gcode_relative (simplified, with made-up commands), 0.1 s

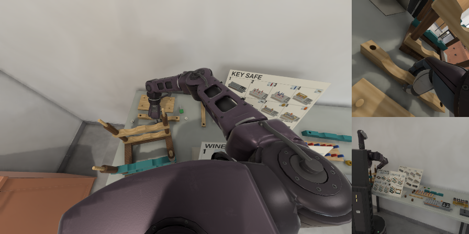R 443 10 18, 12 -3 -99, -94 30 -12, 19, tips 13 24 104, 20 56 105, 5 56 105, -8 34 53, -17 33 48. Base. Camera 113 -16 643, 44 -10 -89, -23 -97 0

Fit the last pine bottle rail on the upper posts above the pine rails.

G91 G1 X0.0 Y0.0 Z0.0 A0.0 B0.0 C0.0 S4.8
